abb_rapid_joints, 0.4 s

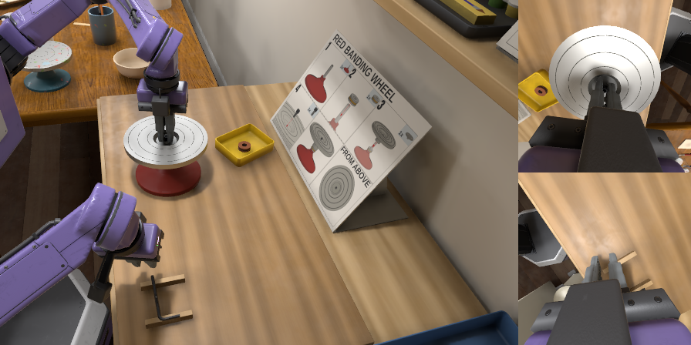R joints 78 60 115 106 -47 -105 -10, 505 -196 893, 9 38 -92, 100 -3 9, 17. L joints 128 29 67 95 -26 -103 4, 487 91 950, 0 0 -100, -100 -7 0, 8. Torso joints 599. Camera 678 -677 1551, 2 75 -67, 100 5 8
T_ROB_R: MoveAbsJ [78.3,59.5,115.4,106.3,-46.8,-104.7,-10.0], vmax, fine, tool0;
T_ROB_R: g_MoveTo 17.4;
T_ROB_L: MoveAbsJ [128.0,28.7,67.1,94.9,-25.5,-103.2,4.2], vmax, fine, tool0;
T_ROB_L: g_MoveTo 8.4;
Set_torso [598.9];

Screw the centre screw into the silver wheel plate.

T_ROB_R: MoveAbsJ [73.5,67.5,119.0,117.3,-64.6,-97.7,-24.9], vmax, fine, tool0;
T_ROB_L: MoveAbsJ [114.7,31.9,82.9,95.1,-30.1,-115.5,-50.0], vmax, fine, tool0;
T_ROB_L: g_MoveTo 0.0;
Set_torso [600.2];
